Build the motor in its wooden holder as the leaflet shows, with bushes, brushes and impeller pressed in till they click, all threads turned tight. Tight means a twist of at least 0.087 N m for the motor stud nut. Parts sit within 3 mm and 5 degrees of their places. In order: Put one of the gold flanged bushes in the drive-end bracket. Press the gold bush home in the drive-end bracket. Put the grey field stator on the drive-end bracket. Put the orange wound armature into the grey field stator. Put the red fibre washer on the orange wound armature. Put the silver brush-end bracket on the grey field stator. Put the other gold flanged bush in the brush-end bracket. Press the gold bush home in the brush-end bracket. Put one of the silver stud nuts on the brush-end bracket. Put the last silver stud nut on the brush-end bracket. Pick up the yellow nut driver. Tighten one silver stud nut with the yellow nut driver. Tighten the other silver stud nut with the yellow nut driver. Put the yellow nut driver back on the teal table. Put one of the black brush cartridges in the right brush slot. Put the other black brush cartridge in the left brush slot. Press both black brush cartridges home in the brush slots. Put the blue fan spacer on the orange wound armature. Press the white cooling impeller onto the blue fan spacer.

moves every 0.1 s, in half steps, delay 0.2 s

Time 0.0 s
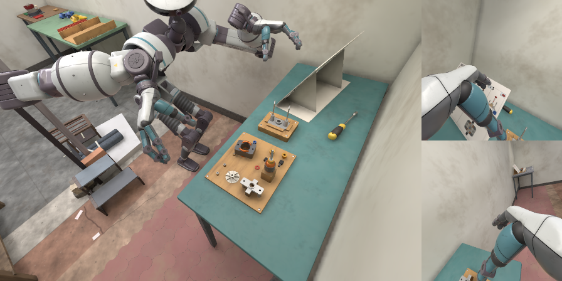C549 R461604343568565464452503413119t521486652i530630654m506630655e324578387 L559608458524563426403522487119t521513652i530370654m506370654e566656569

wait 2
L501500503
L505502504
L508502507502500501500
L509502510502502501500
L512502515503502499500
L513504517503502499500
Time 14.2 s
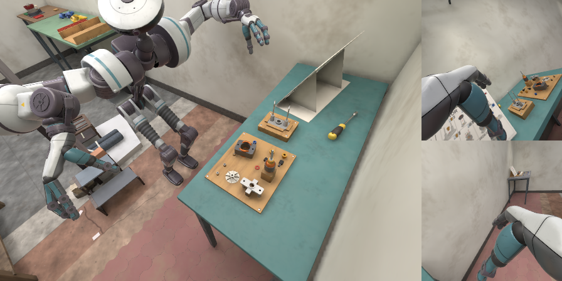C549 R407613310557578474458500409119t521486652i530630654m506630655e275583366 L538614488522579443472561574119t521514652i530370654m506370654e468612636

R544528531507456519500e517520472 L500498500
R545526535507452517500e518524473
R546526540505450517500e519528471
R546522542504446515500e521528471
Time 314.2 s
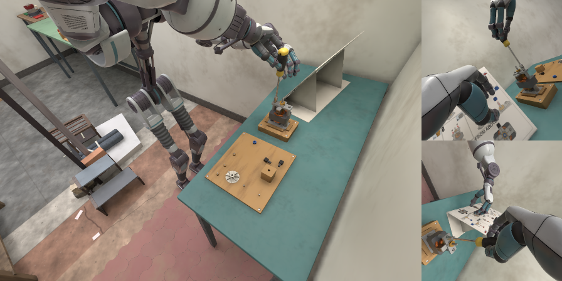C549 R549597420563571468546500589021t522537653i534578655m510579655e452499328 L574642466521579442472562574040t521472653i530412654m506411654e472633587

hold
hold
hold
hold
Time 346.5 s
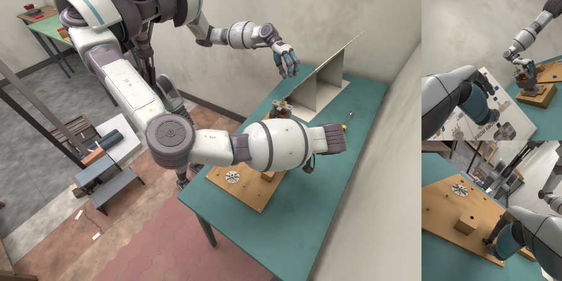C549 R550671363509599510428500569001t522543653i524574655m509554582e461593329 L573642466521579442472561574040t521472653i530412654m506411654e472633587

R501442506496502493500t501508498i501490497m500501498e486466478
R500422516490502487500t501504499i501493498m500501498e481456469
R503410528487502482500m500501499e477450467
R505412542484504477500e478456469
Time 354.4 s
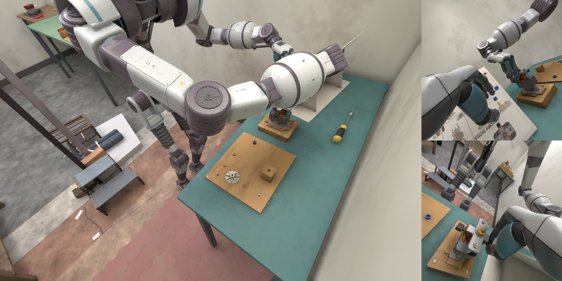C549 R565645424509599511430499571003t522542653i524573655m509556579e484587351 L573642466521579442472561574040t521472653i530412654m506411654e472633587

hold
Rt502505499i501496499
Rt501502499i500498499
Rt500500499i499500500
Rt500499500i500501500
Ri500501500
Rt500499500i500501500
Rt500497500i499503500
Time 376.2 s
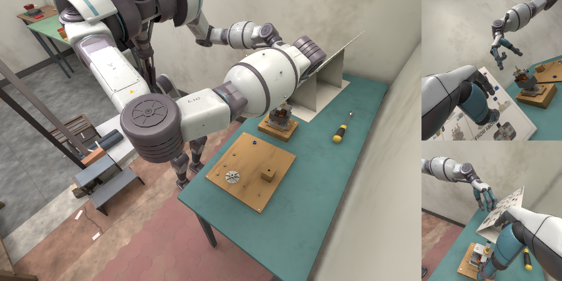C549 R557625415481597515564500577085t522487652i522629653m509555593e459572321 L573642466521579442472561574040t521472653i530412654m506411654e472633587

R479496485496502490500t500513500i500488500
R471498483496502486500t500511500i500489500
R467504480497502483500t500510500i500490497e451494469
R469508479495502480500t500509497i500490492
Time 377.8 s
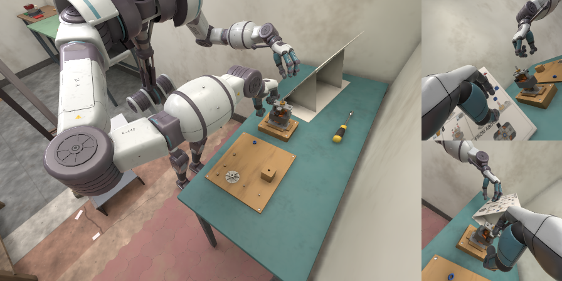C549 R536638399524597499565484574018t524530633i526582635m508555593e422577304 L573642466521579442472561574040t521472653i530412654m506411654e472633587

R473556479500502504500t500501500i500501500m501500500
R480556482504502510500t500501500i500501500m500500501
R482558483504502514500i499505502
R487558487506500517500t500500501
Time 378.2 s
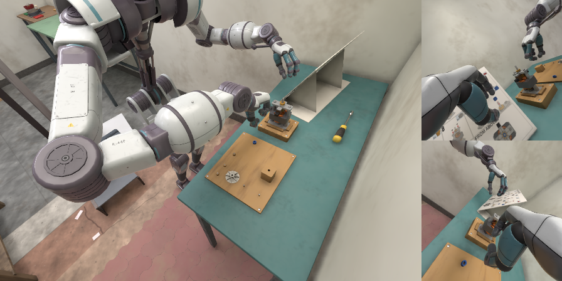C549 R531647395523597499566485573011t524535632i526579634m509555592e415581304 L573642466521579442472562574040t521472653i530412654m506411654e472633587

R493558488506500517500i500501501
R493558493508500516500e513508506
R494554494506500513500
R497548495504500507500
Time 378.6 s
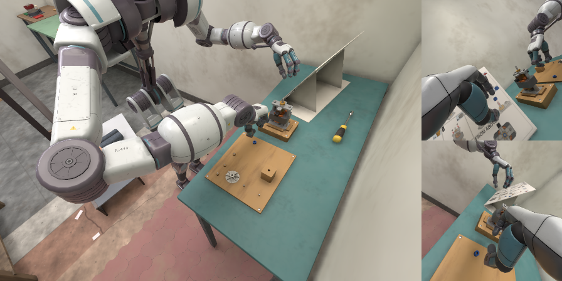C549 R528659393512599503568490573014t524534633i526582635m509555593e417584305 L573642466521579442472561574040t521472653i530412654m506411654e472633587

R497546499503500505500
R499536498
R500528500
R500520500
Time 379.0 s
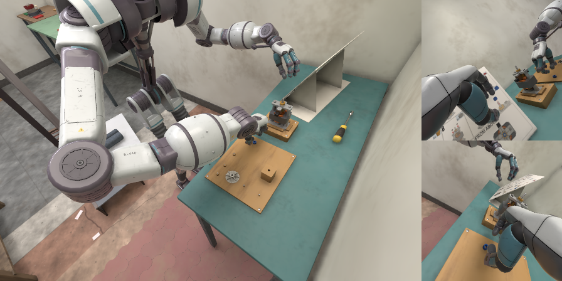C549 R528669392506600506568491572013t524535633i526582635m509555593e418587306 L573642466521579442472561574040t521472653i530412654m506411654e472633587

R500512500
hold
hold
R500500500
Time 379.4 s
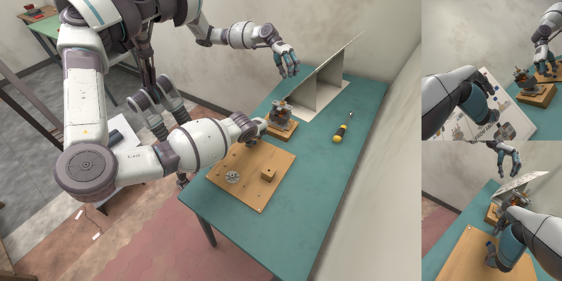C549 R528672392506600506568491572013t524535633i526582635m509555593e418589307 L573642466521579442472561574040t521472653i530412654m506411654e472633587

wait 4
R500506500
R499512498
R499520498
R501522497
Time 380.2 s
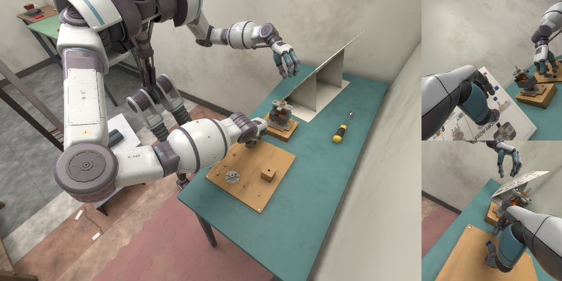C549 R528673392506600506569491572013t524535633i526582635m509555593e418590307 L573642466521579442472561574040t521472653i530412654m506411654e472633587

R500518500
R500510500
R500504500
hold
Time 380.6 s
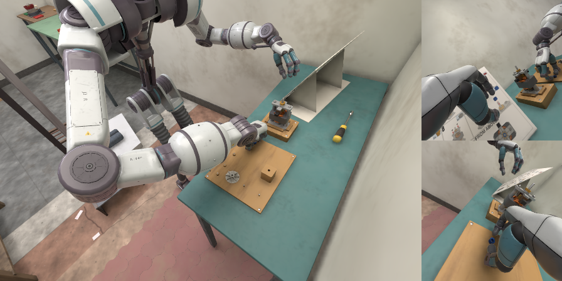C549 R528677391506600506569491572013t524535633i526582635m509555593e418591308 L573642466521579442472561574040t521472653i530412654m506411654e472633587

Rt500501500i500498500
Rt500505500i501495500
R500502500
Ri501495500
Ri500495500
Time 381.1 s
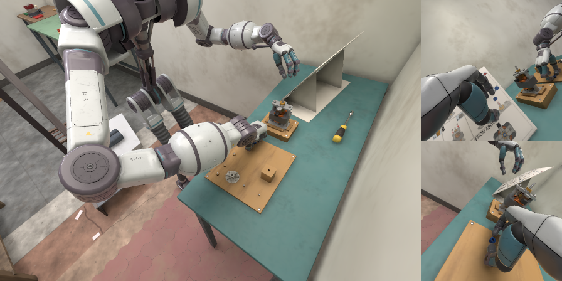C549 R528677391506600506569491572009t524537633i526579636m509555593e418591308 L573642466521579442472561574040t521472653i530412654m506411654e472633587

Ri500495500
Rt500502500i500495500
Rt500499500i500499500
Rt500500499i500499499m500500499
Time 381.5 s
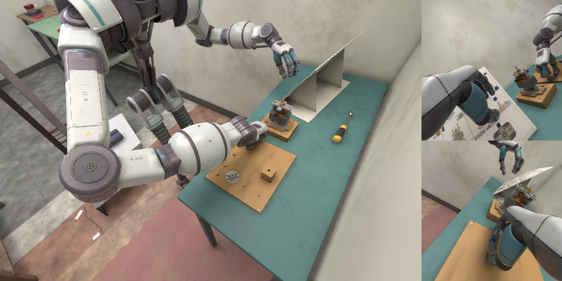C549 R528677391506600506569491572004t524540633i527574636m509555593e418591308 L573642466521579442472561574040t521472653i530412654m506411654e472633587

Rt500503499i501497498m500500496
Rt500505498i501495497
Rm500500496
Rt501505498i501495498m500500496
Rm500500496
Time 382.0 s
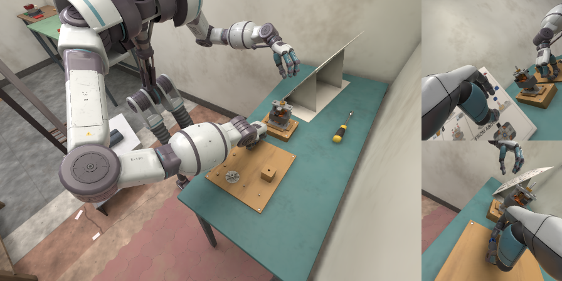C549 R528677391506600506569491572002t524541632i527572635m509555588e418591308 L573642466521579442472561574040t521472653i530412654m506411654e472633587

Rm500500496
Rm500500496
R500496500m500500496
R500488500e502488496
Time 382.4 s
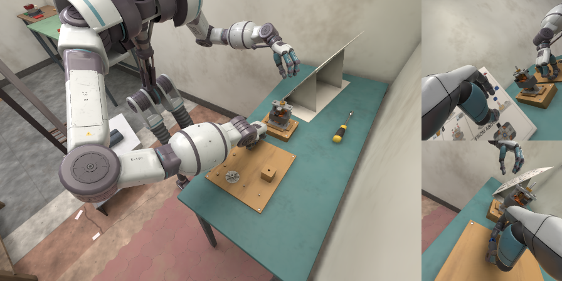C549 R528677391506600506569491572002t525541632i527572635m509555584e418591308 L573642466521579442472561574040t521472653i530412654m506411654e472633587

R501470502499500498500i500495498m500500497e500480493
R502450503496500493500e494476490
R505430509494500487500t500505498m500501498e488476488
R512416512492500479500
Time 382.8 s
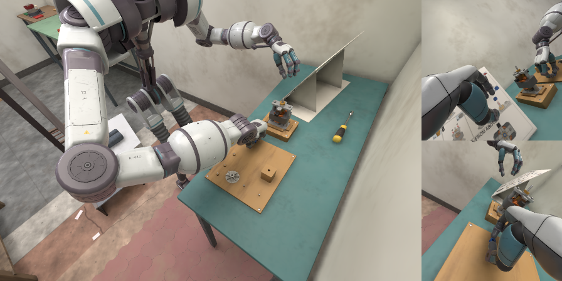C549 R528672392508600505568491572002t525541632i527571635m509555580e417588307 L574642466521579442472561574040t521472653i530412654m506411654e472633587

R521408520490498476500
R531406528491498477500
R543408535494498483500
R553414540498496492500e556472508
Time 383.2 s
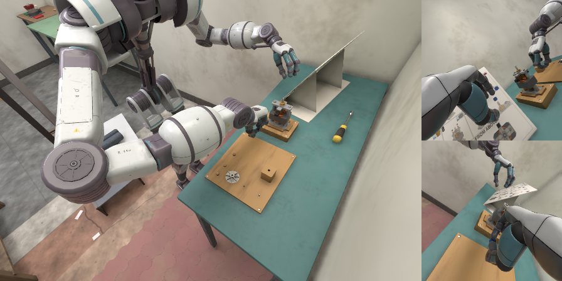C549 R532653395523597499566485574002t524541632i527571635m509556579e416585305 L573642466521579442472562574040t521472653i530412654m506411654e472633587

R562422544501494502500e583458513
R570428546506494513500e599450519
R571442548508496521500e607456529
R571450548508496525500e607460537
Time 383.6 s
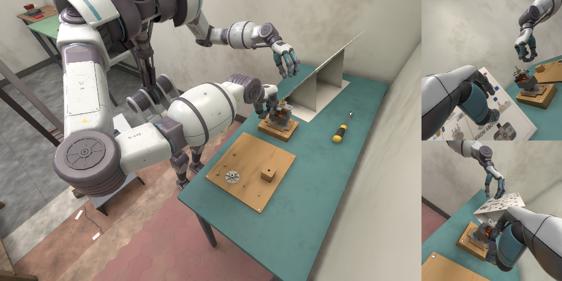C549 R544637404523597500564485576002t524541632i527571635m509556579e431578308 L573642466521579442472561574040t521472653i530412654m506411654e472633587

R561470542507496524500e592476540
R549488533506496517500e569492535
R531504521504498510500e541502524
R515510509
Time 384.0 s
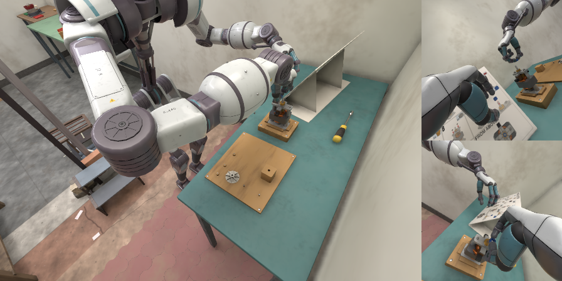C549 R556630413507600506563491577002t524541632i527571635m509556579e450572315 L574642466521579442472561574040t521472653i530412654m506411654e472633587

R504510502
hold
hold
hold
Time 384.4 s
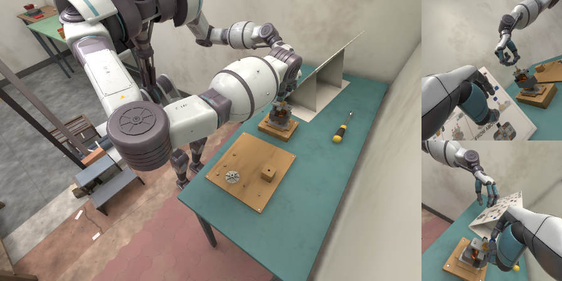C549 R558632414506600506563492577002t524541632i527571635m509556579e453573317 L573642466521579442472561574040t521472653i530412654m506411654e472633587

hold
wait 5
R501502502503500498500
R501504502507500496500
R500506500507500496500
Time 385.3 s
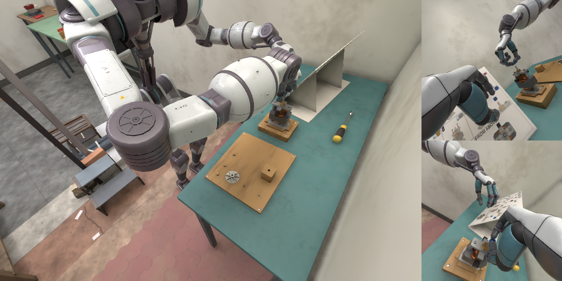C549 R558632414506600506563491577002t524541632i527571635m509556579e452573317 L573642466521579442472561574040t521472653i530412654m506411654e472633587

R500510500
R499516503
R499522503
R500524500
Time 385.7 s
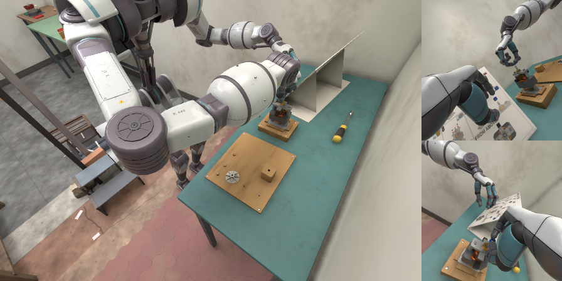C549 R558634414508599510563487577002t524541632i527571635m509556579e451576317 L573642466521579442472561574040t521472653i530412654m506411654e472633587

R500524500
R500520500
R500512500
R500506500
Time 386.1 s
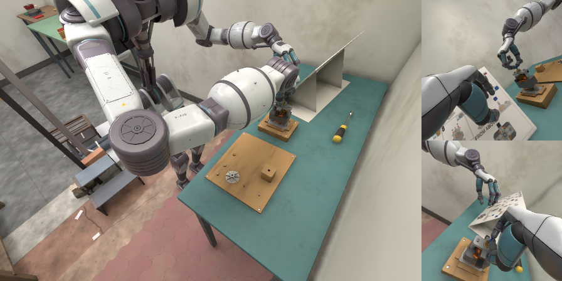C549 R558638415508599510563487577002t524541632i527571635m509556579e451579317 L573642466521579442472561574040t521472653i530412654m506411654e472633587

hold
hold
hold
Rt501503499i501497499
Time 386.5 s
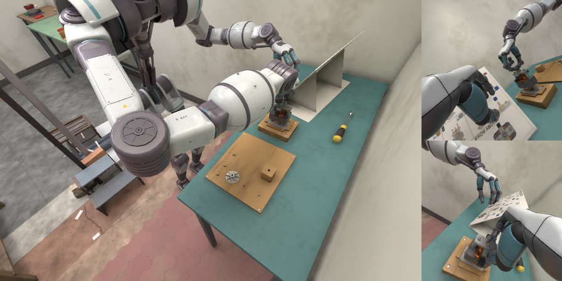C549 R558640415508599510563487577002t524541632i527571635m509556579e450580317 L573642466521579442472561574040t521472653i530412654m506411654e472633587

Rt499500500i500499500
Rt500499500i500501500
Rt500499500
Rt500499500i500501500
Rt500499500i500501500
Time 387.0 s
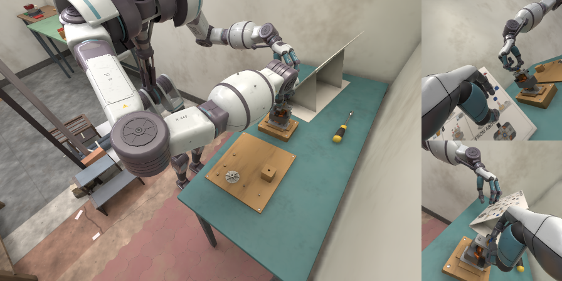C549 R558640415508599510563487577004t524540633i527573636m509556579e450580317 L573642466521579442472561574040t521472653i530412654m506411654e472633587

Rt500494500i499506499m500500501
Rt501493500i499509499m500499506
Rt500495501i499507500m500498509
Rt500499500m500498509
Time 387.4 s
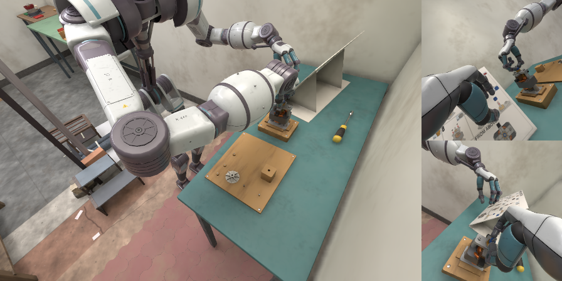C549 R558639415508599510563487577012t524535633i526578635m509555581e450580317 L573642466521579442472561574040t521472653i530412654m506411654e472633587

R500494500t500502500m500500507
R500486500m500501505
R499468498e501478494
R498450497e499466491
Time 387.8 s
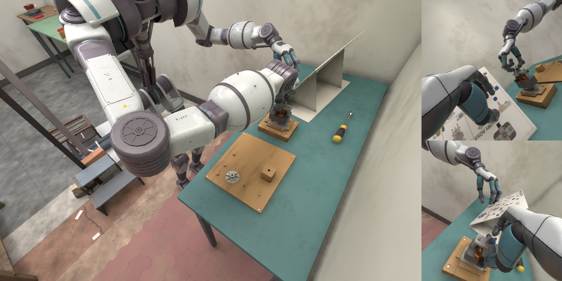C549 R558638415508599510563487577013t524534633i526582635m509554591e450579317 L573642466521579442472561574040t521472653i530412654m506411654e472633587

R486440485498498497500m500500501
R470446469496498493500
R450468449493496488500
R433492433491494482500e405490453
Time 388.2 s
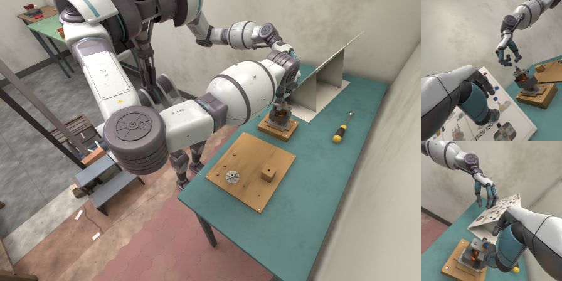C549 R556629413510599509562487577013t524535633i526582635m509555593e447573314 L574642466521579442472562574040t521472653i530412654m506411654e472633587

R422510423485494476500
R420520420482492474500
R421526422480490479500
R421532422482490485500e391494475
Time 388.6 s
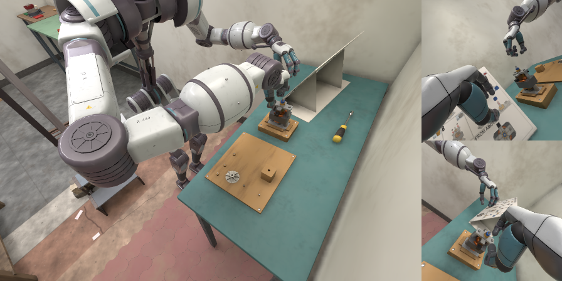C549 R543628399524597501558485580012t524535633i526582635m509554593e425572304 L573642466521579442472562574040t521472653i530412654m506411654e472634587

R424534422484488493500e399486480
R428534420486488499500e406484485
R429540422489486505500e417488490
R430544423492486510500
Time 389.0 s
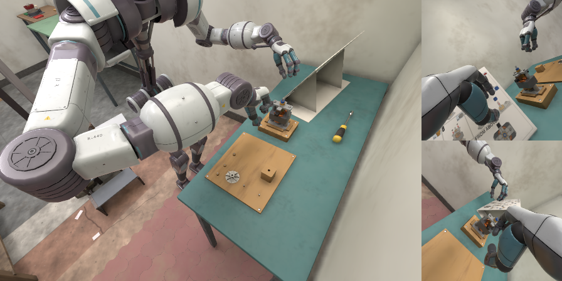C549 R528634382534594491550490586012t524535633i526582635m509554593e403570300 L573642466521579442472562574040t521472653i530412654m506411654e472633587

R434548423496486517500
R438550425502486522500
R444556428510484527500
R449564433516486530500
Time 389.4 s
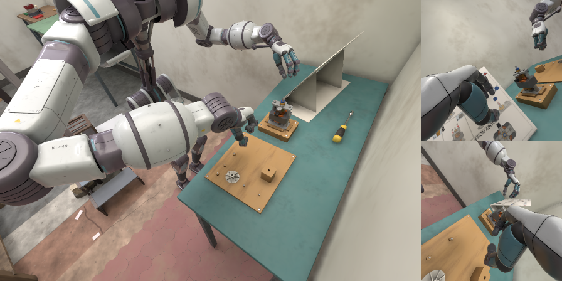C549 R514643366528595490542497591012t524535633i526582635m509554593e389570299 L573642466521579442472562574040t521472653i530412654m506411654e472633587

R456572440519486531500e505524504
R465578451518488526500e515528505
R476576465514492519500e520532506
R485572479508494514500e520532506
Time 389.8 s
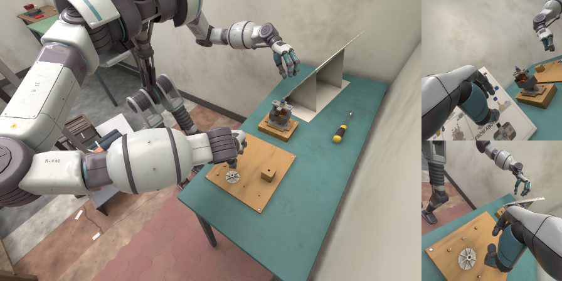C549 R503656354511599502532494594012t524535633i526582635m509554593e388575300 L573642466521579442472561574040t521472653i530412654m506411654e472633587

R492554491
R498534497
R500516500
hold
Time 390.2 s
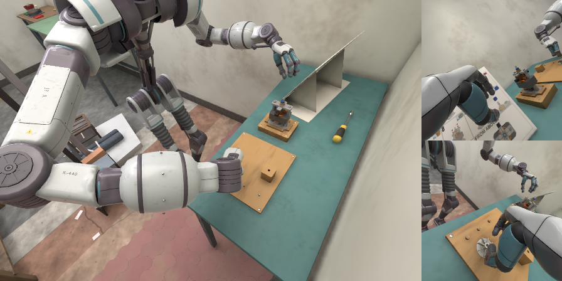C549 R500669350503600508530491595012t524535633i526582635m509554593e390580301 L574642466521579442472561574040t521472653i530412654m506411654e472633587

hold
hold
hold
hold
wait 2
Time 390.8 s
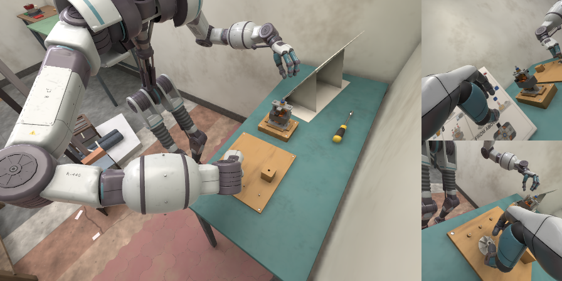C549 R500670350503600508530492595012t524535633i526582635m509554593e391580301 L573642466521579442472561574040t521472653i530412654m506411654e472633587

R500506500
R500512500
R501518502501500502500
R503518501
R502514499
R500508500
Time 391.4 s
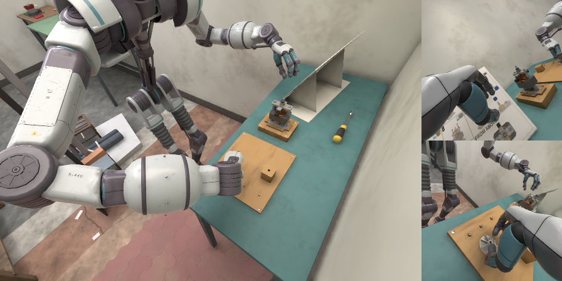C549 R500673350502600508530492595012t524535633i526582635m509554593e392582302 L573642466521579442472561574040t521472653i530412654m506411654e472633587

hold
hold
Rt500501500i500498500
Rt500504500i501495500
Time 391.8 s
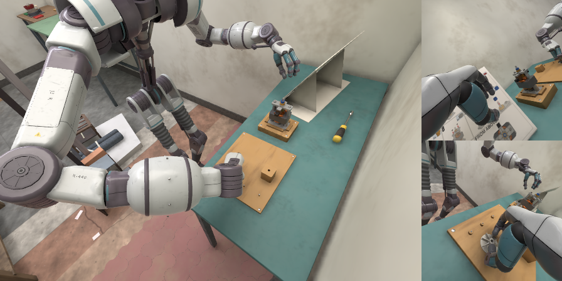C549 R500674350502600508530492595012t524535633i526582635m509554593e392583302 L573642466521579442472561574040t521472653i530412654m506411654e472633587

hold
Ri501495500
Rt500502500i500495500
Ri500495500
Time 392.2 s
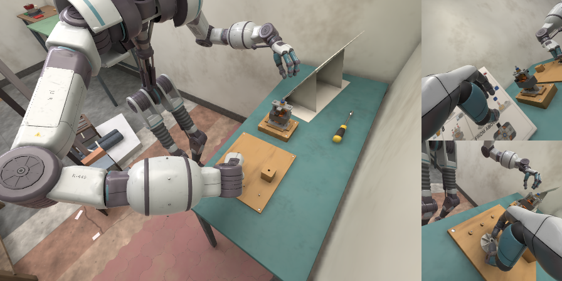C549 R500674350502600508530492595006t524539633i527577635m509554593e392583302 L573642466521579442472561574040t521472653i530412654m506411654e472633587

Rt500502500i501495500
Rt500503500i501495500
Rt500504500i501495500
Rt500499500i500499500
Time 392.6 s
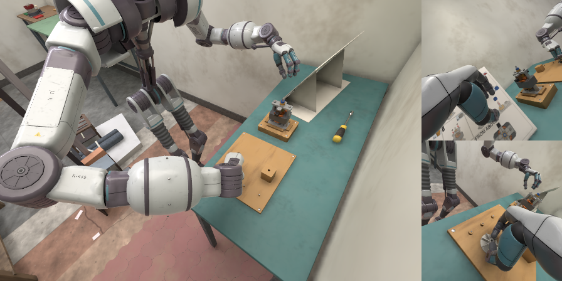C549 R500674350502600508530492595001t524541633i527571636m509554593e392583302 L573642466521579442472561574040t521472653i530412654m506411654e472633587

Rt500503499i500497498m500500499
Rt501506497i501494496m500499496
Rt501508496i501492495
Rm500500496
Rt501510496i502491495m500500496
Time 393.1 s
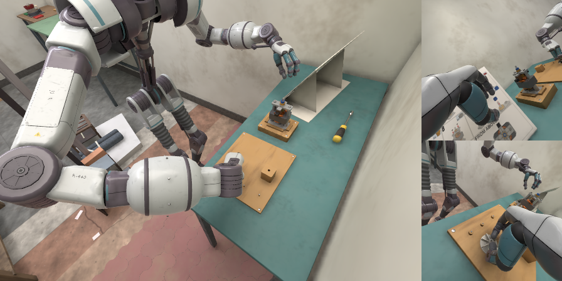C549 R500674350502600508530492595001t524541633i527570636m509554591e392583302 L573642466521579442472561574040t521472653i530412654m506411654e472633587

Rm500500496
Rm500500496
hold
R500496500m500500496
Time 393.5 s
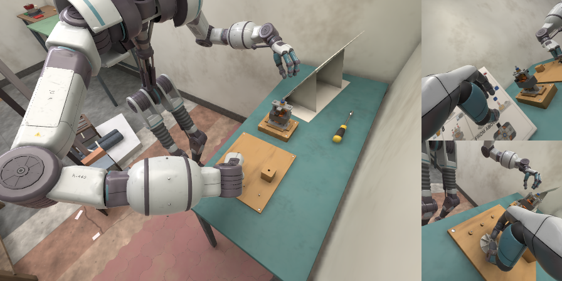C549 R500674350502600508530492595001t524541633i528570636m509554586e392583302 L573642466521579442472561574040t521472653i530412654m506411654e472633587

R500488500
R504470502498502497500m500500496
R507448507497504495500e489470493
R514428519492506491500m500501498
